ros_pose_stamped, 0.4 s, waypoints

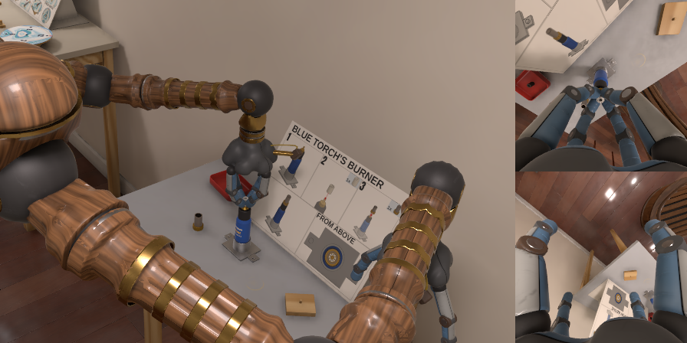R 635 -508 267, 0 0 -100, 0 100 0, 195, tips 0 -110 179, 109 0 179, 0 109 179, -109 0 179. L 680 10 167, 0 0 -100, 9 -100 0, 9, tips 0 13 180, 14 0 179, 0 -16 180, -14 0 180. Base. Camera -116 -928 1107, 54 62 -57, 78 -61 8
right_pose: {position: {x: 0.6351, y: -0.5079, z: 0.2666}, orientation: {x: 0.000, y: -1.000, z: 0.000, w: 0.001}}
right_gripper: {position: 0.1954}
right_thumb: {thumb_x: 0.0000, thumb_y: -0.1096, thumb_z: 0.1789}
right_index: {index_x: 0.1094, index_y: 0.0000, index_z: 0.1790}
right_middle: {middle_x: 0.0000, middle_y: 0.1094, middle_z: 0.1790}
right_ring: {ring_x: -0.1094, ring_y: 0.0000, ring_z: 0.1790}
left_pose: {position: {x: 0.6804, y: 0.0096, z: 0.1673}, orientation: {x: -0.999, y: -0.045, z: -0.001, w: 0.001}}
left_gripper: {position: 0.0089}
left_thumb: {thumb_x: 0.0000, thumb_y: 0.0126, thumb_z: 0.1798}
left_index: {index_x: 0.0144, index_y: -0.0003, index_z: 0.1789}
left_middle: {middle_x: 0.0002, middle_y: -0.0159, middle_z: 0.1803}
left_ring: {ring_x: -0.0145, ring_y: -0.0001, ring_z: 0.1799}
base: {forward: 0.0000, left: 0.0000, turn_left: 0.000}

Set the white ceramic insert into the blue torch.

right_pose: {position: {x: 0.6351, y: -0.5078, z: 0.2666}, orientation: {x: 0.000, y: -1.000, z: -0.001, w: 0.001}}
left_pose: {position: {x: 0.6798, y: 0.0094, z: 0.1659}, orientation: {x: -0.999, y: -0.045, z: -0.002, w: 0.001}}
left_gripper: {position: 0.0139}
left_thumb: {thumb_x: 0.0000, thumb_y: 0.0153, thumb_z: 0.1792}
left_index: {index_x: 0.0176, index_y: -0.0003, index_z: 0.1783}
left_middle: {middle_x: 0.0003, middle_y: -0.0190, middle_z: 0.1797}
left_ring: {ring_x: -0.0177, ring_y: 0.0002, ring_z: 0.1793}
base: {forward: 0.0000, left: -0.0001, turn_left: 0.000}
